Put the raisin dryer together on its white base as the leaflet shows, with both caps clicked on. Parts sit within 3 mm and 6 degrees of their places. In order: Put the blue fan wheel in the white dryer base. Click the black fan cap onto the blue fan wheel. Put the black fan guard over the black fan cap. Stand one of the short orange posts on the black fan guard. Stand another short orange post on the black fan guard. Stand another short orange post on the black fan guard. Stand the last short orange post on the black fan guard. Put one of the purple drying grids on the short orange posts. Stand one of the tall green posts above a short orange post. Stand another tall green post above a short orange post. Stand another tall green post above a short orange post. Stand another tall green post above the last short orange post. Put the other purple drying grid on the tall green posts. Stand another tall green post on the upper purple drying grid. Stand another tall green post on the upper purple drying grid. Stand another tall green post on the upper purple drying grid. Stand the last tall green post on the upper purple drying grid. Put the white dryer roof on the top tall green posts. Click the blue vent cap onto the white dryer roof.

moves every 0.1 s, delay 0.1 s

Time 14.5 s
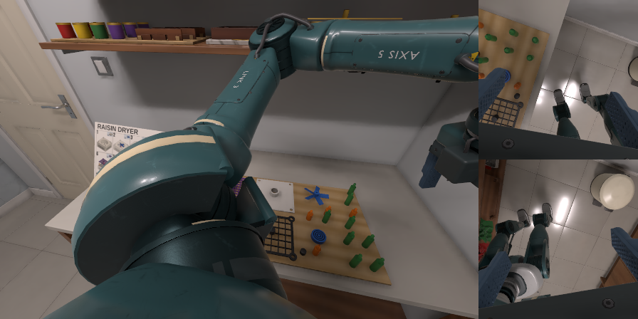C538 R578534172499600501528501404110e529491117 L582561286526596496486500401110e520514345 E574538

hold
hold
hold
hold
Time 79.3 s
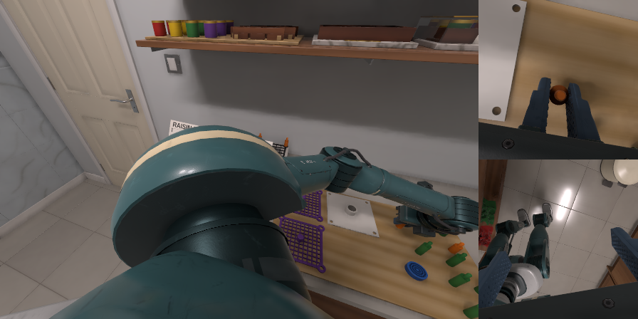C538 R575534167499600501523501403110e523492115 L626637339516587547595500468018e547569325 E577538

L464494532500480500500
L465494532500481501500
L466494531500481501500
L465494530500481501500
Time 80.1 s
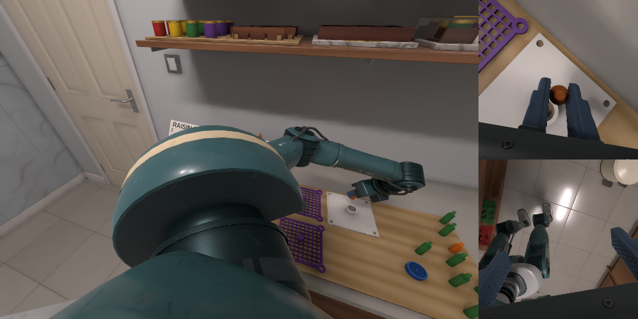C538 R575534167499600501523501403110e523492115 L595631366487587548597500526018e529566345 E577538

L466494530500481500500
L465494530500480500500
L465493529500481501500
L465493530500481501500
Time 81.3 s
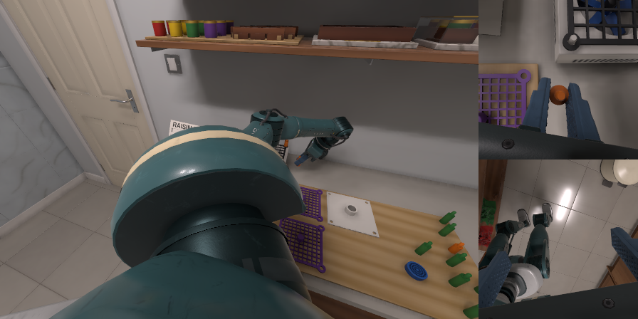C538 R575534167499600501523501403110e523492115 L551623402456587522546500589018e511561355 E577538

L477496519501487500500
L484497514500491500500
L492498507
L498499502500499500500
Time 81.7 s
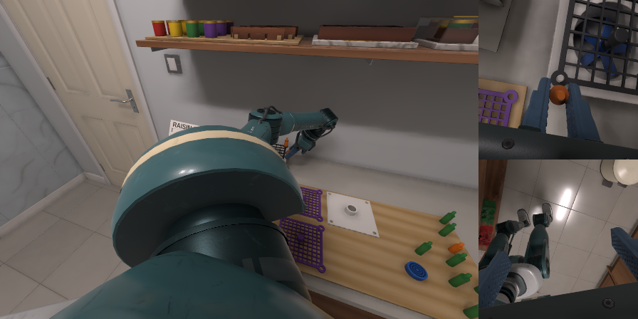C538 R575534167499600501523501403110e523491115 L544621408453587516533500594018e511560356 E577538

hold
hold
L496501502
L492501504
L490501505
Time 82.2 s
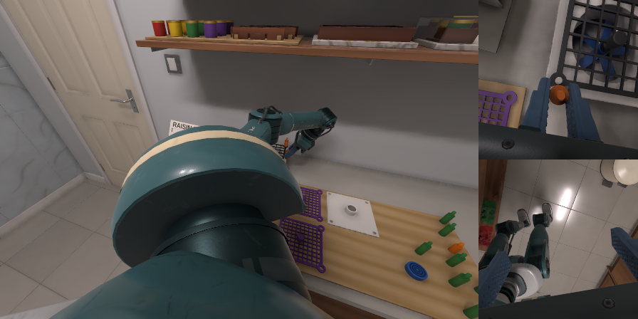C538 R575534167499600501523501403110e523491115 L543622409453587516533500594018e509560356 E577538

L492502504
L496505503
L498508501
L500510500
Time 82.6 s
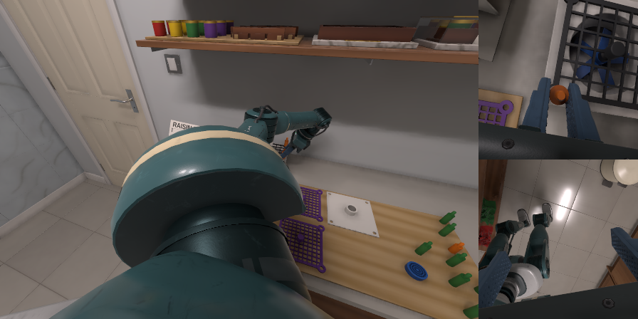C538 R575534167499600501523501403110e523492115 L540622410453587516533500594018e508560357 E577538

L500510500
L500509500
L500509500
hold
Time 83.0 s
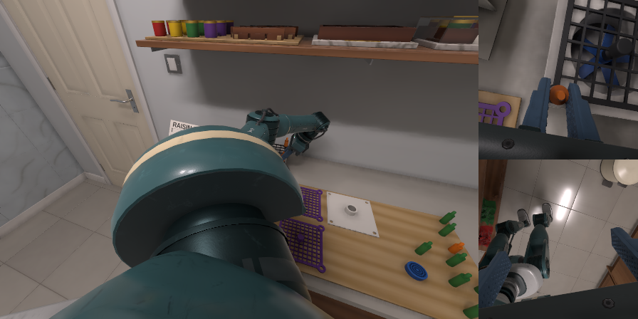C538 R575534167499600501523501403110e523492115 L540627410453587516533500594018e509562356 E577538

hold
hold
L500501500500500500514
hold
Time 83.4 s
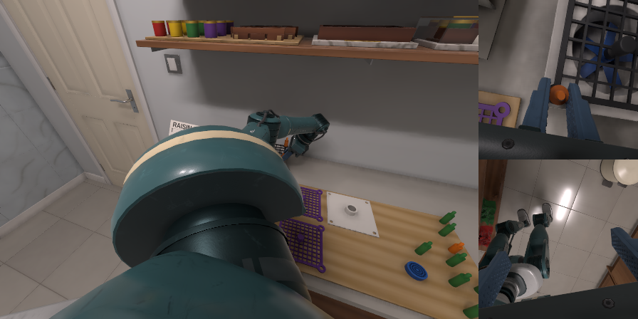C538 R575534167499600501523501403110e523492115 L540628410453587516533500594018e510562356 E577538

hold
hold
L500498500
L500490500
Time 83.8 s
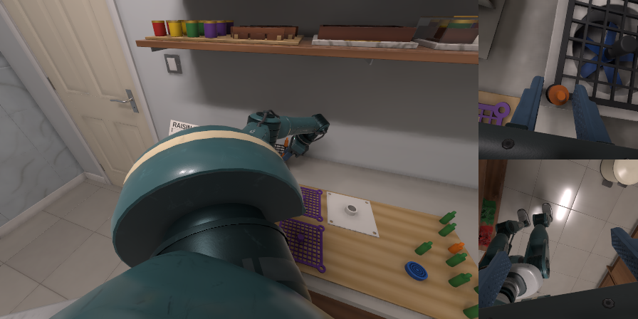C538 R575534167499600501523501403110e523491115 L540628410453587516533500594032e510562355 E577538

L501481500
L506475494500503499500
L513476486499507499500
L523486476499512499500
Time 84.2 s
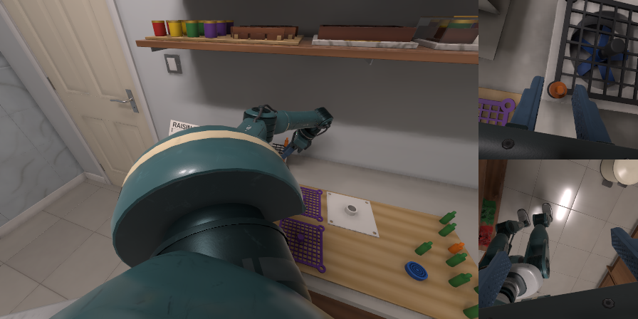C538 R575534167499600501523501403110e523491115 L542620409454587518536500593032e507559357 E577538

L531499468499516498500
L535506463499518498500
L536506462498518498500e509500498
L536506463498518498500e512500497
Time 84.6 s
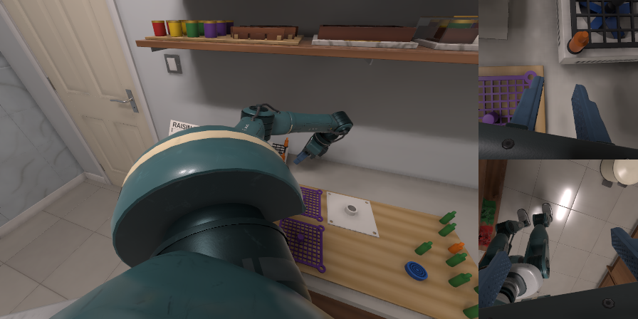C538 R575534167499600501523501403110e523491115 L557619394463589527559500581032e507559357 E577538

L536506463498518498500e513504495
L536506462498518498500
L536506462498518498500
L536506462498519498500
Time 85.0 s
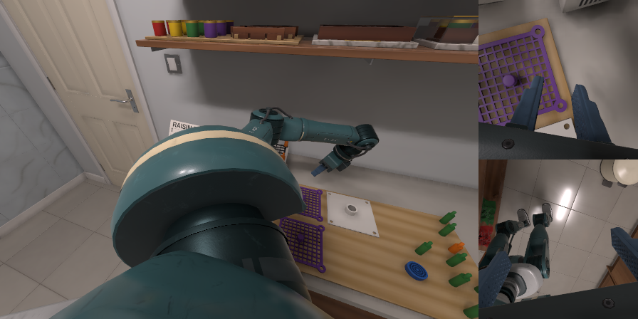C538 R575534167499600501523501403110e523491115 L570622380472590533576500565032e511560355 E577538

L536506462498519499500
L536505461498518499500
L537505461498518499500
L536506462497518499500
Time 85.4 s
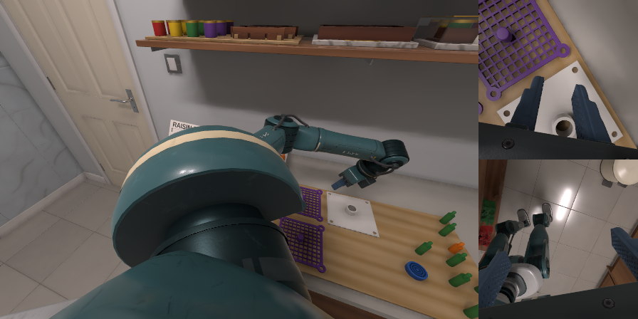C538 R575534167499600501523501403110e523491115 L588624362484591537592500540032e523563350 E577538

L536506462497519499500
L536506461497519499500
L536505461498518499500
L534505463498517499500
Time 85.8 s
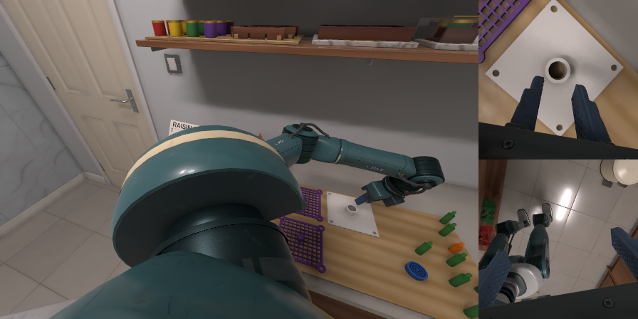C538 R575534167499600501523501403110e523491115 L601626348493593536599501517032e531565344 E577538

L530505467498515499500
L523504474498512500500
L517503482499509500500
L509501491
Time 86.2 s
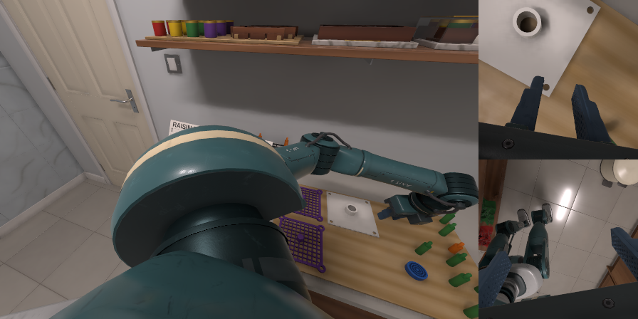C538 R575534167499600501523501403110e523491115 L613628335501594534600501495032e541567335 E577538

hold
hold
hold
L500500500 B503498500
B512493500
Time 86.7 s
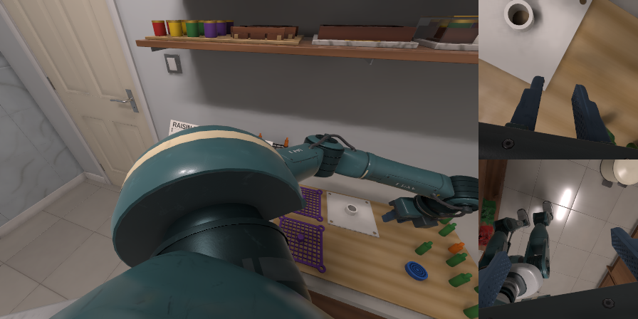C538 R575534167499600501523501403110e523491115 L614628334502594534600500494032e542567334 E577538

B524485499
L502501499500501500500 B536477499
B545471499
L501501500500500500500 B551468499
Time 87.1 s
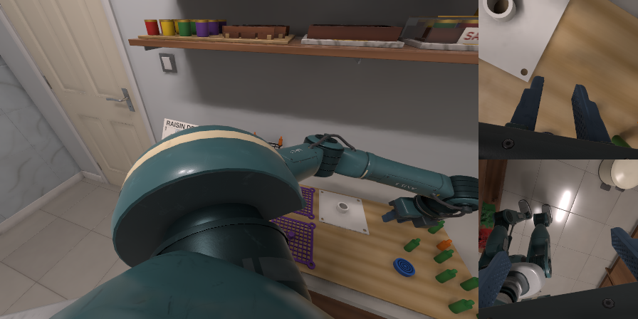C538 R575534167500600500523501403110e526491114 L614628334502594534600500494032e544567333 E577538

B553467499
L500500500 B551469499
B546471499
B538476499
